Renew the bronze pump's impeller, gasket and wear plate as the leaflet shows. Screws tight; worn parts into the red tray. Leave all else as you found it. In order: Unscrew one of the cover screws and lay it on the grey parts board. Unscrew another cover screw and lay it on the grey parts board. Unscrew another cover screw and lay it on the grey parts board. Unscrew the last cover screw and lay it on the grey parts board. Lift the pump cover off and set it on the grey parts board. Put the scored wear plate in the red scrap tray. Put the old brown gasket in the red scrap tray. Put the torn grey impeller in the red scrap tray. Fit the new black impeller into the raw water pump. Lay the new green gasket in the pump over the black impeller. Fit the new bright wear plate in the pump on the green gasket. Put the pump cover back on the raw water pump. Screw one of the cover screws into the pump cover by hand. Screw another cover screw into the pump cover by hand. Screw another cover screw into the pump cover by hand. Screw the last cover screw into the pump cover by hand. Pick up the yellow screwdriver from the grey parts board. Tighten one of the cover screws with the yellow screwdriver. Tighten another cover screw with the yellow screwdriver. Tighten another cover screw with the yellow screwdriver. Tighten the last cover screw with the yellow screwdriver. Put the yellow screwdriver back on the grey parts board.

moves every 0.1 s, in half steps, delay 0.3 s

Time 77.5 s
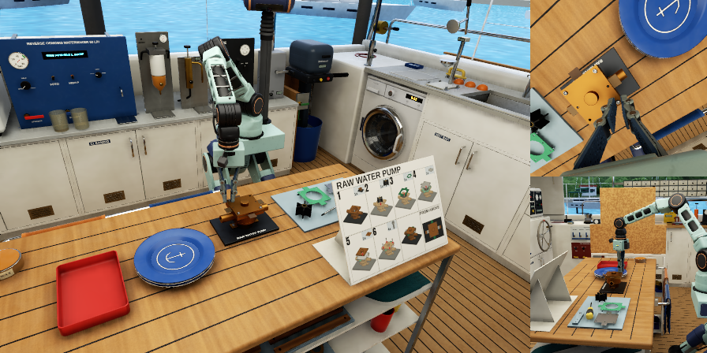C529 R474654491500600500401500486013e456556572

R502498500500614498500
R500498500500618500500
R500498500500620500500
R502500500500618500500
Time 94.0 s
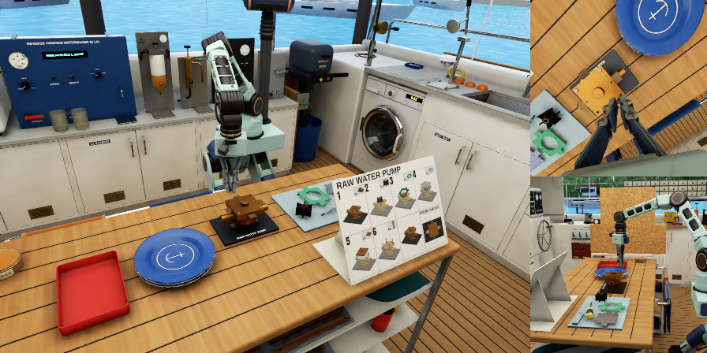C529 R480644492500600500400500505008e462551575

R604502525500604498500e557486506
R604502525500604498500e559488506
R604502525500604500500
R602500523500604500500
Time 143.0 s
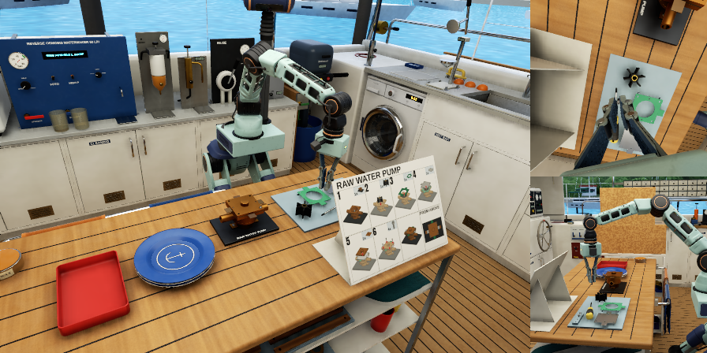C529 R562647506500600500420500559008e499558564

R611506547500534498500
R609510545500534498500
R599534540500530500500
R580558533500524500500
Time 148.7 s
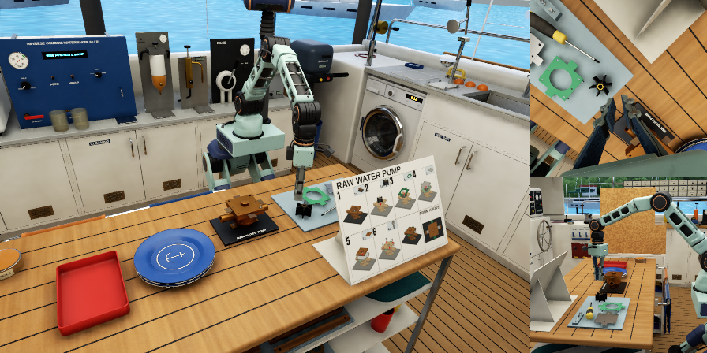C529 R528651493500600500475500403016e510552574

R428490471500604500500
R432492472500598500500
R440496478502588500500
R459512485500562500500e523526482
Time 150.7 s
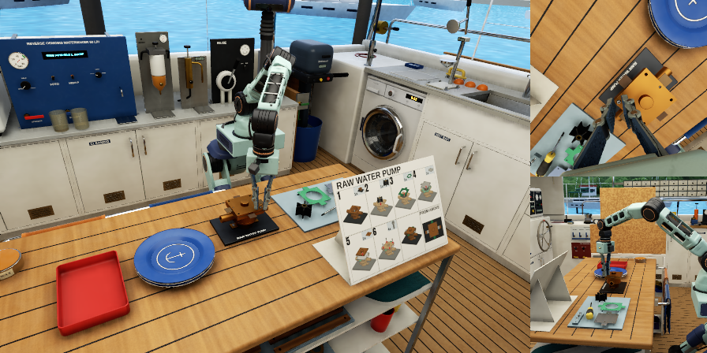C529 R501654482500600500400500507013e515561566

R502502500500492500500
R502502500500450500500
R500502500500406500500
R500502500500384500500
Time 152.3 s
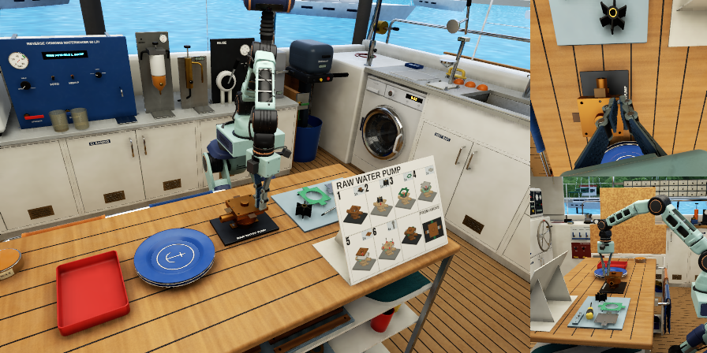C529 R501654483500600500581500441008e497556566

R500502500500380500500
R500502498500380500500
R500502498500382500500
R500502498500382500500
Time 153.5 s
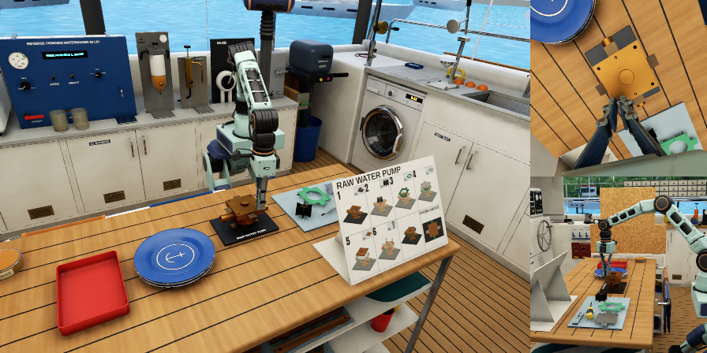C529 R501654483500600500456500590008e480557563

R500502500500382500500
R500502500500382500500
R500502498500390500500
R498502498500432500500e476514496
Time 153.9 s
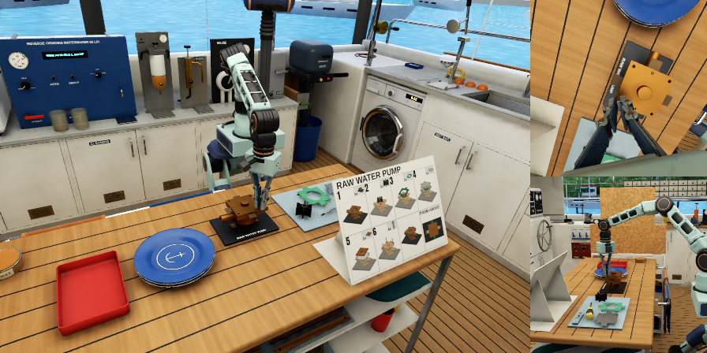C529 R501654483499600500402499522008e473560562

R498502498500476500500
hold
R498502498500500500500
hold
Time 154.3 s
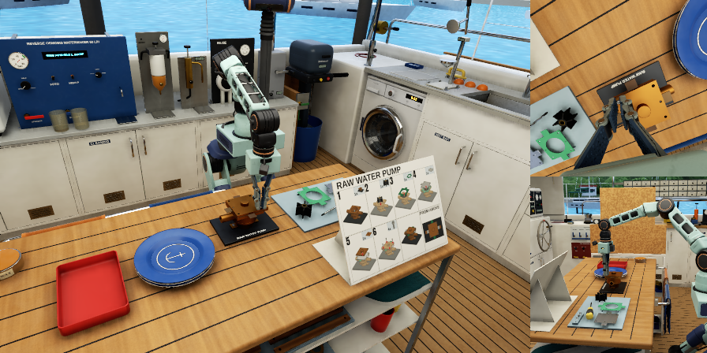C529 R501654483500600500405500469008e469562561

hold
R498502498500502500510
R498502498500502500505
hold
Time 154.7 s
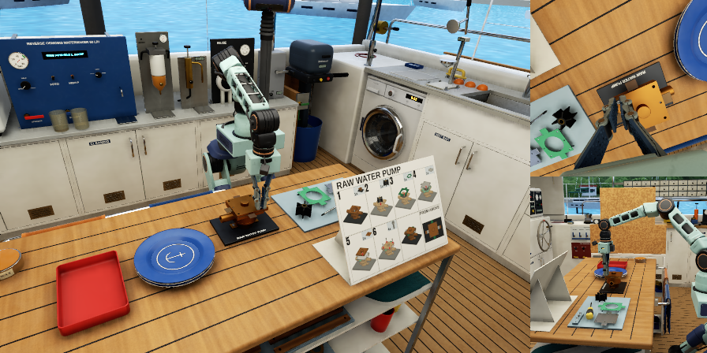C529 R501654483500600500405500469008e469562561

hold
R502502500500508500500
R502500500500550500500
R502498502500594498500
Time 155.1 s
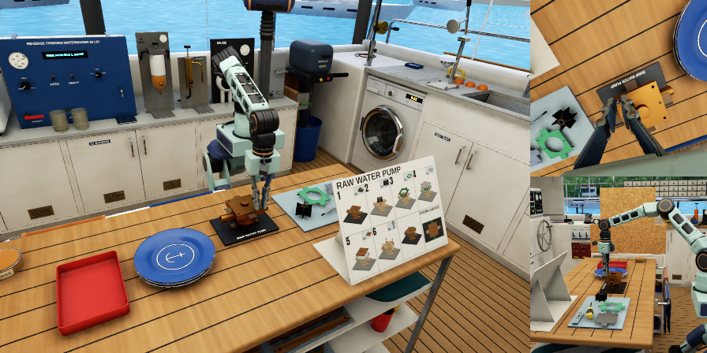C529 R501655482500600500405500469013e469562561

R500496502500614498500
R500496500500618500500
R502498498500618500500
R500500500500620500500
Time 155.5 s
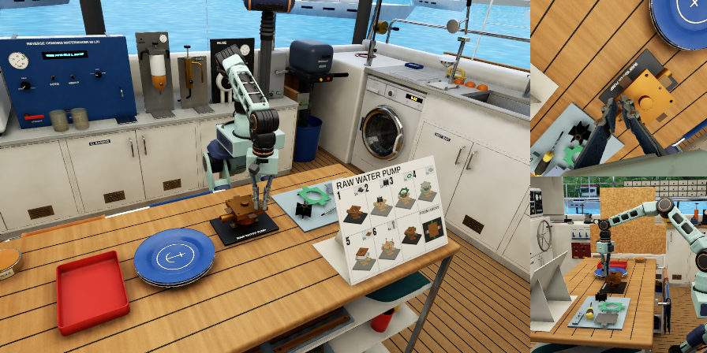C529 R501654483500600500404500527013e473560562

R498498502500618500500
R500500500500618500500
R502500500500618498500
R500500500500618498500
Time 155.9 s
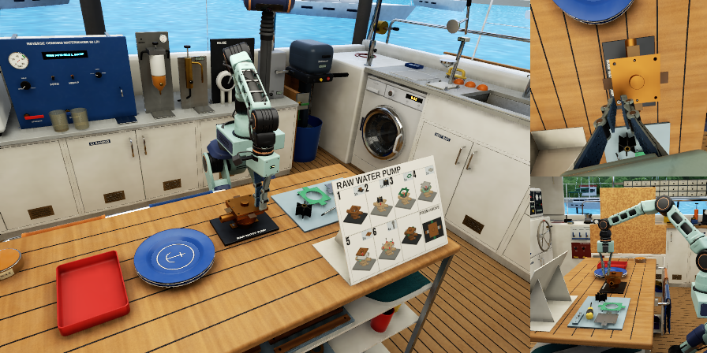C529 R501654483500600500460500592013e479557564

R500500500502620500500
R500500500502620500500
R502500500500620500500
R500500502500618500500
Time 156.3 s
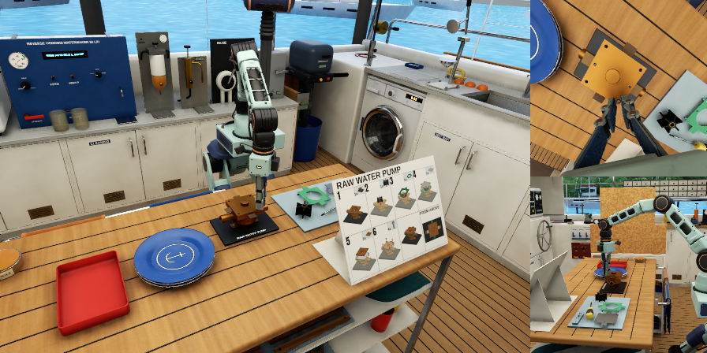C529 R501654483500600500545500589013e485556565

R500502500500618500500
R500500500500620500500
R500500500500616498500
R500500500500618498500
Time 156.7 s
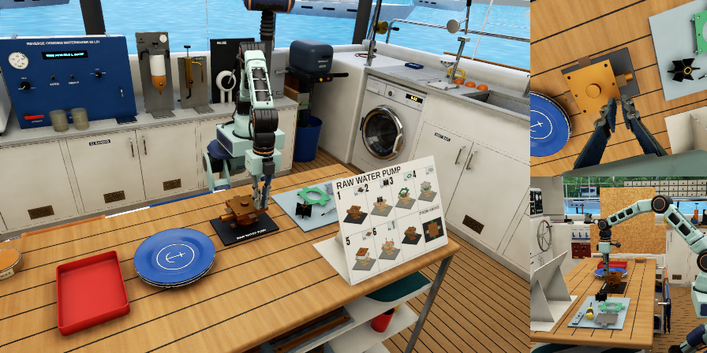C529 R501654483500600500598500520013e491555565

R500500500500620500500e520502501
R502500500500620500500
R500500500500618500500
R500500500500620500500
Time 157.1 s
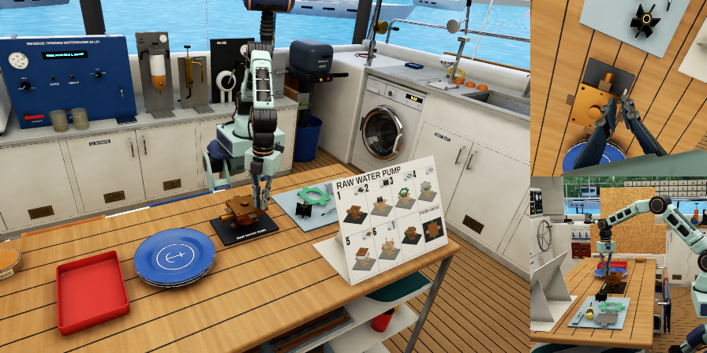C529 R501654483500600500578500437013e497556566

R500500500500620500500
R500502500500618498500
R500502500500616498500
R500502500502618500500
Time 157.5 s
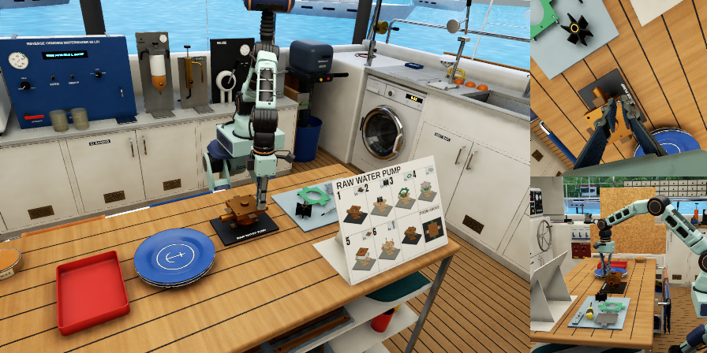C529 R501654482500600500499500400013e502556566

R500502500502620500500
R500504500500618500500
R500504502500618500500
R500506502500610500500
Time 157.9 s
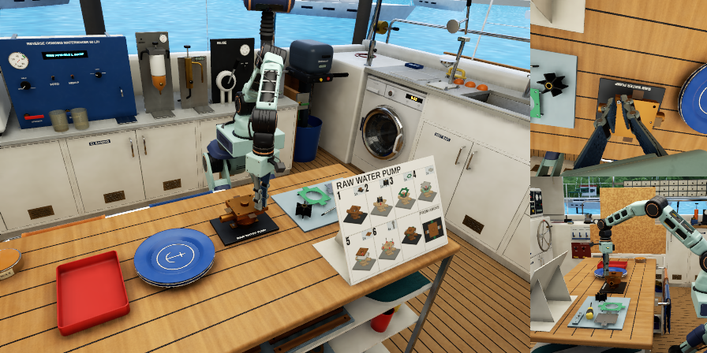C529 R501654482500600500422500437013e508559566

R500506500500570500500
hold
R502506502500504500500
hold
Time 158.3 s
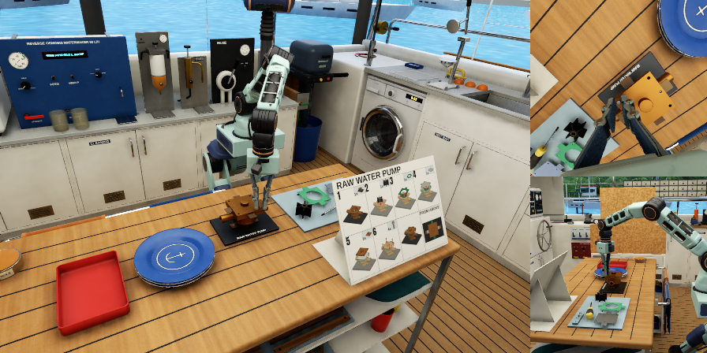C529 R501654482500600499400500506013e513560566

hold
R502506502502498500487
hold
hold
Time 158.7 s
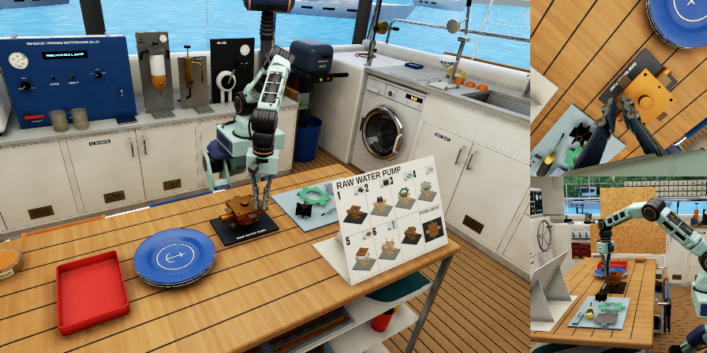C529 R501654482500600499400500508013e514560567

hold
R502504500500490500500
R502504500500450500500
R500504500500406500500
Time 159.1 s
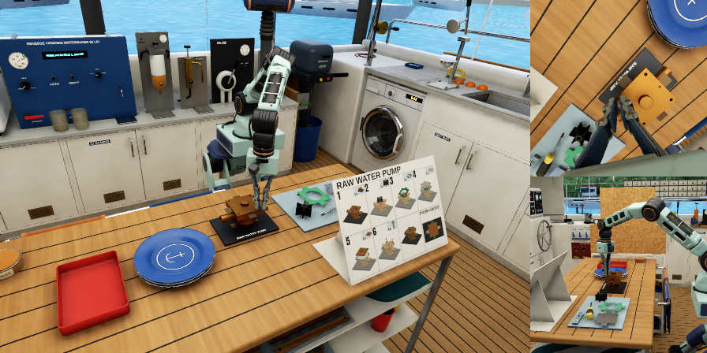C529 R501654482499600500400500508008e514561566

R500504500500384500500
R500504500500378500500
R500504500502378500500
R500504500502378500500
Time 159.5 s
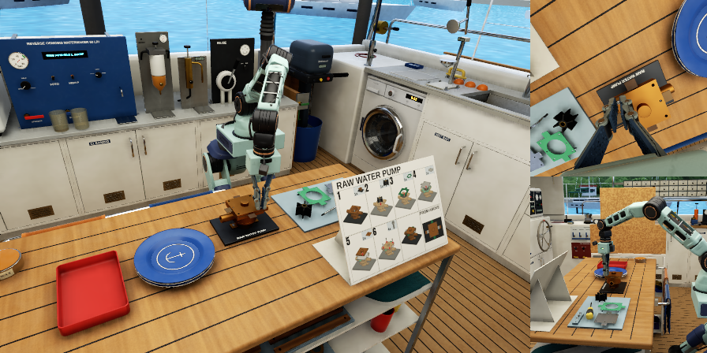C529 R501654483499600499412499453008e510559567

R500504500500378500500
R500504500500380500500
R500504500500380500500
R500504500500380500500
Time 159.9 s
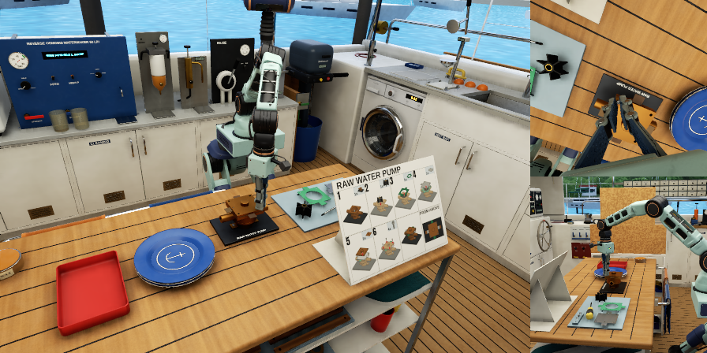C529 R501654483499600500482500402008e504557566

R500504500500378500500
R500504500502378500500
R500504500502378500500
R500504500500378500500
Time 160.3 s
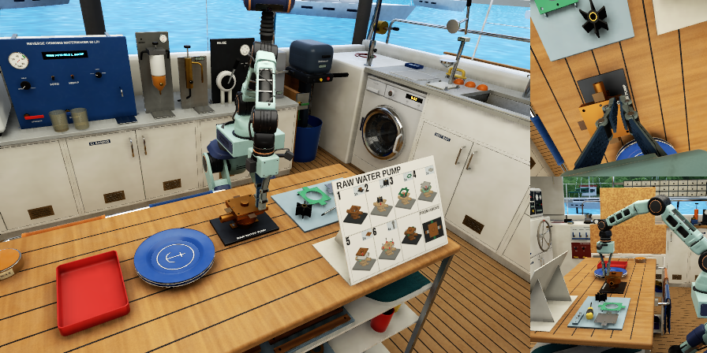C529 R501654483500600499564500423008e498556566

R500502500500378500500
R500502500500378500500
R500502500500380500500
R500502500500378500500
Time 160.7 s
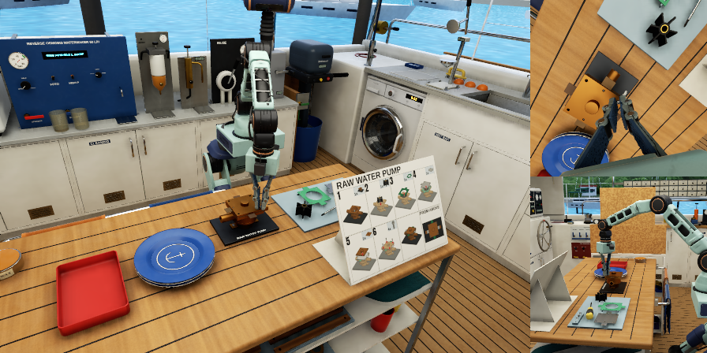C529 R501654483500600500600500502008e492556565

R500502498500378500500
R500502498500378500500
R500502500498378500500
R500502500498378500500
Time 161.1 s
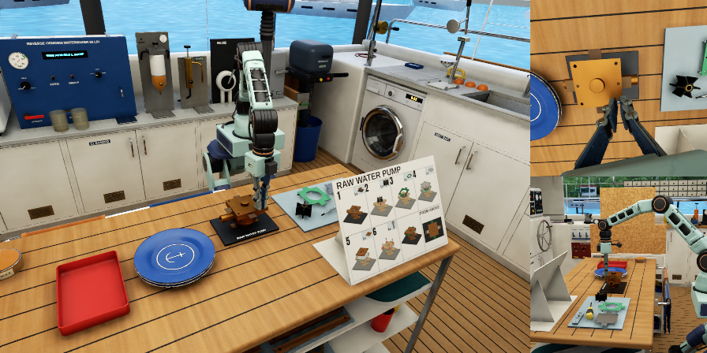C529 R501654483500600500561500579008e487556564

R500502500500380502500
R500502498500378502500
R500502498500380500500
R500502498500378500500
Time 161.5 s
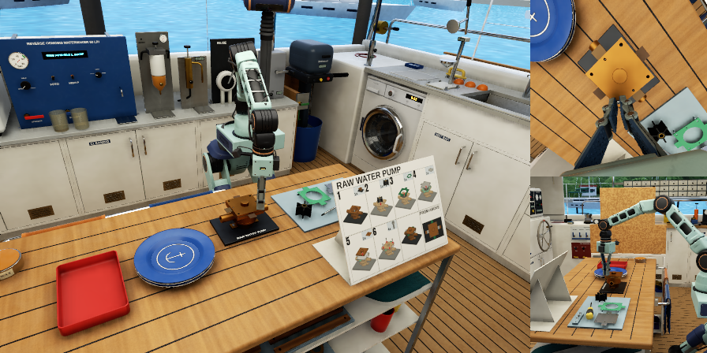C529 R501654483500600500477500597008e481557564

R500502500500378500500
R500502500500380500500
R500502500500378500500
R498502498500388500500e461518492
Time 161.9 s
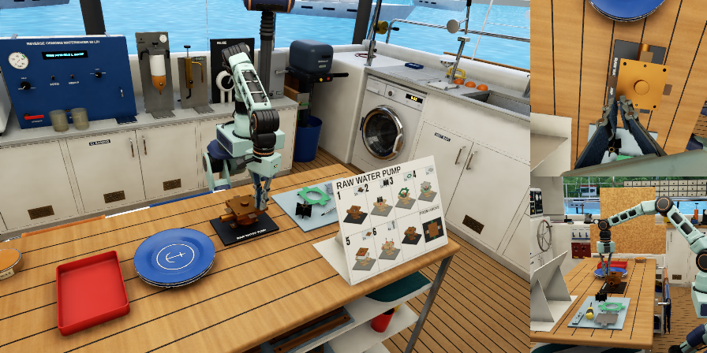C529 R501654483499600500410499544008e475559562

R498502498500428498500
R498502498500472498500
hold
hold
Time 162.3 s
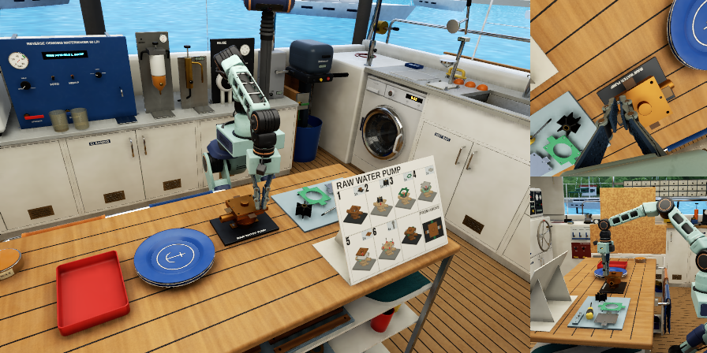C529 R501654483500600500404500472008e469562561

R500502498500500500510
R500502498500500500505
hold
R498502498
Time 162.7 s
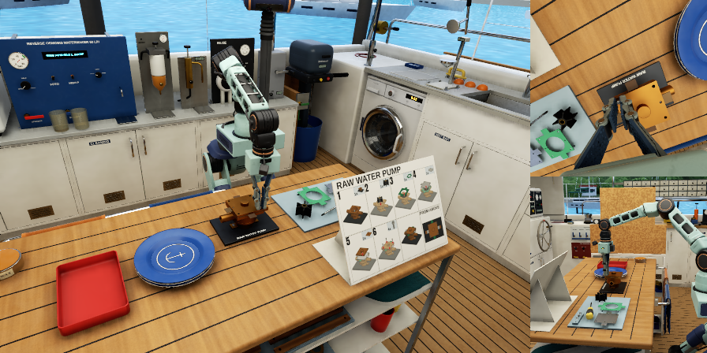C529 R501655483500600500405500470011e469562561

R498502498498506500500
R498500498498548500500
R500498500500592500500
R502496500500614500500
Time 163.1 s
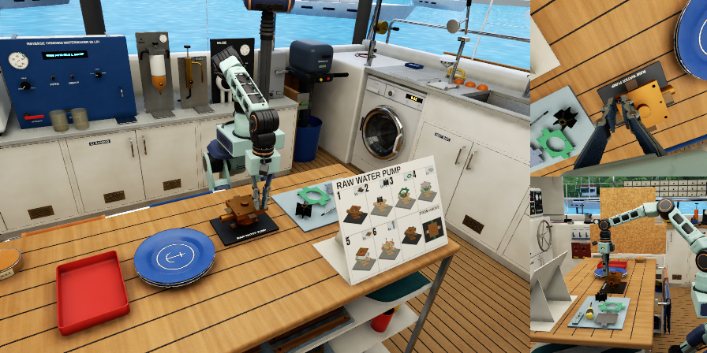C529 R501654483500600500404500472013e469562561

R500496498500618500500
R500496498500618500500
R500498500500618500500
R500498500500618500500
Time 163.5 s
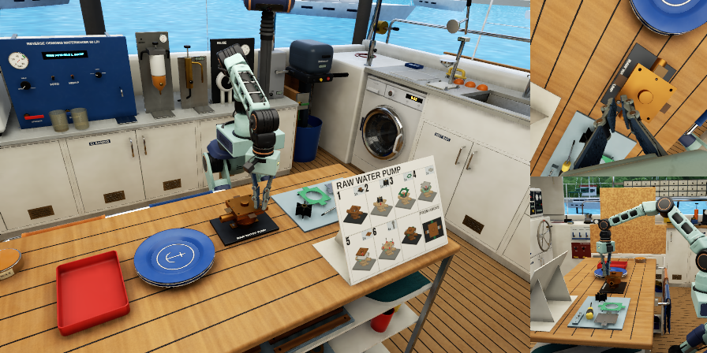C529 R501654483500600500412500547013e474559563

R500500500500620498500
R500502500500620498500
R500500500500618500500
R500498500500618500500
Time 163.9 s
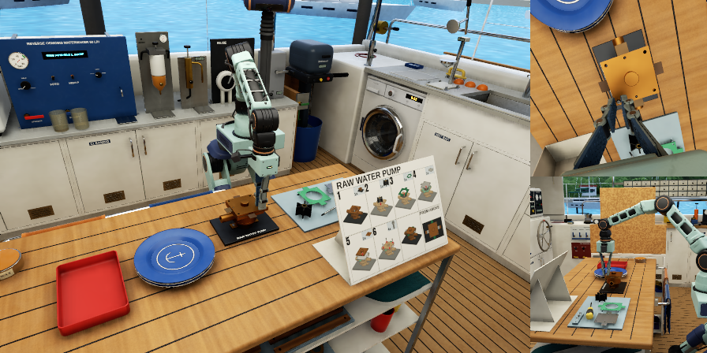C529 R501654482500600500481500598013e481557564

R502500500500618500500
R500502500502616500500
R500500500502618500500
R500500500500618500500
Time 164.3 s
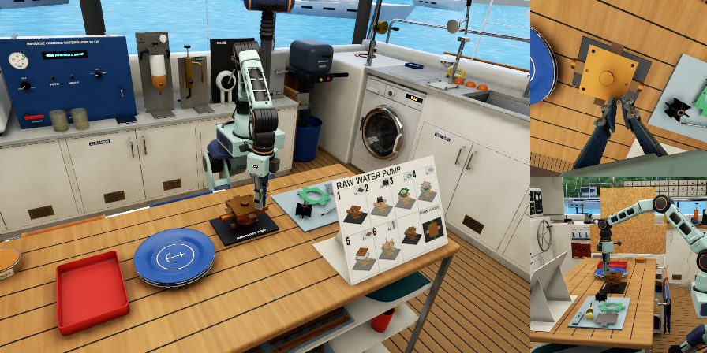C529 R501654483500600500564500576013e487556565

R500500500500618500500
R500500500500618498500
R500500500500620500500
R500500502500620500500
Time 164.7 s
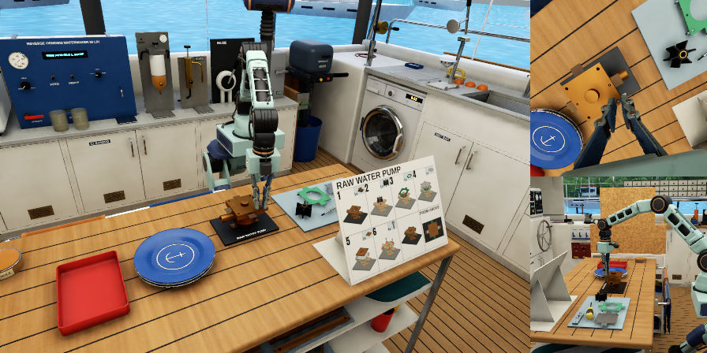C529 R501654482500600500600500499013e493556565

R502502500500620500500e520502503
R500502500500620500500
R500500500500616500500
R500500500500618500500
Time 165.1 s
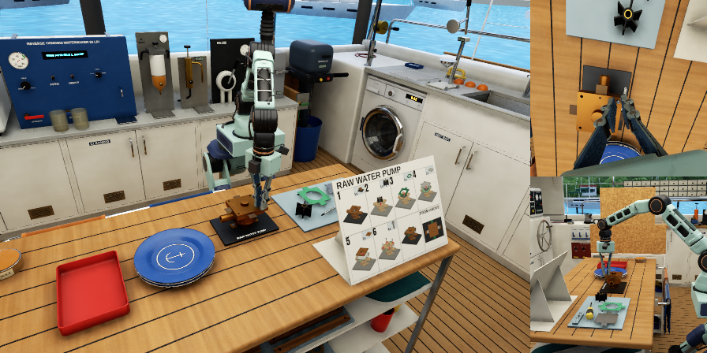C529 R501654483500600500561500421013e498556566

R500500500500620500500
R500502500500618500500
R500500500500618500500
R500502500500620498500
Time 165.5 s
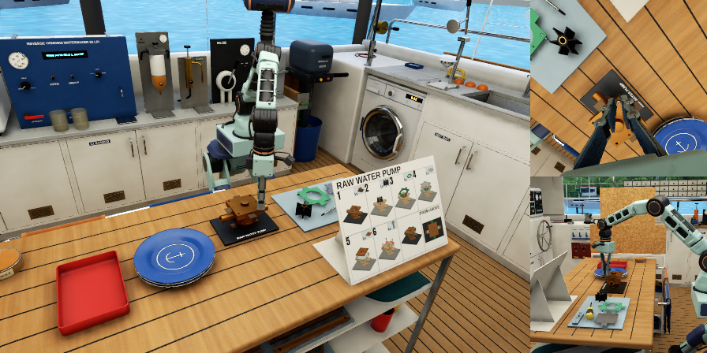C529 R501654482500600500478500402013e504557566

R500502500500620498500
R500502502500618500500
R500502500500610500500
R500500500500570500500
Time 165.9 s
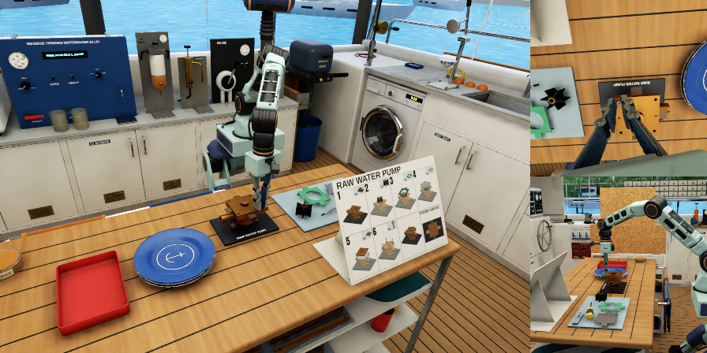C529 R501654482500600500410500455013e510559566

hold
hold
R500500500500500500500
hold
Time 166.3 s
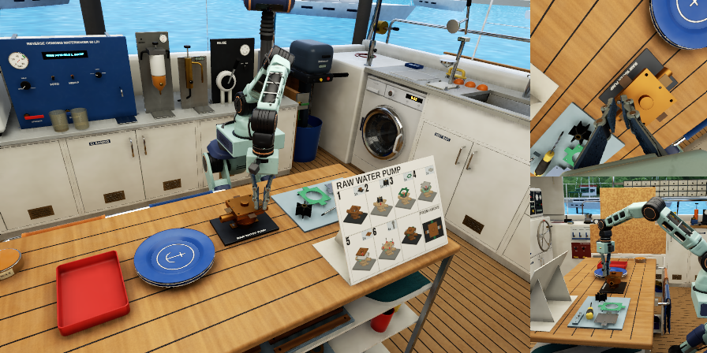C529 R501654483500600500400500507013e513560567

hold
R500500500500500500487
hold
hold
hold
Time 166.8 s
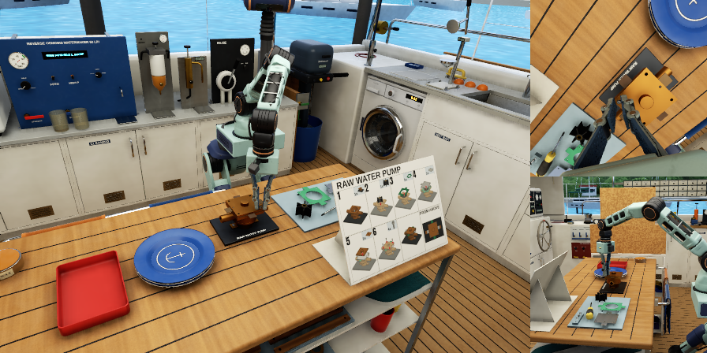C529 R501654483500600500400500507012e513560567

R502500500500492500500
R502500500500450500500
R502500500500406500500
R502500500500384500500
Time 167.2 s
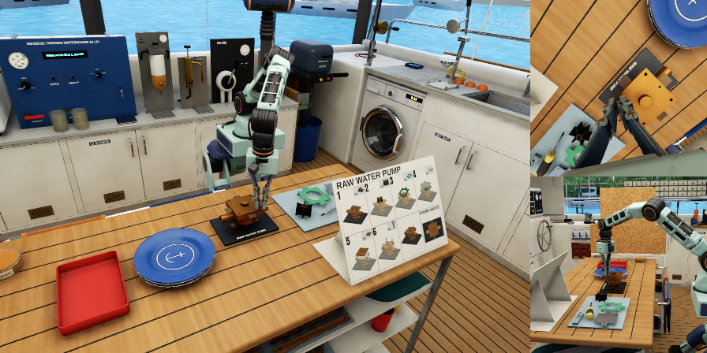C529 R501654483500600500400500505008e513560567

R502500500500382500500
R502500500500382500500
R502500500500380500500
R502500500500382500500
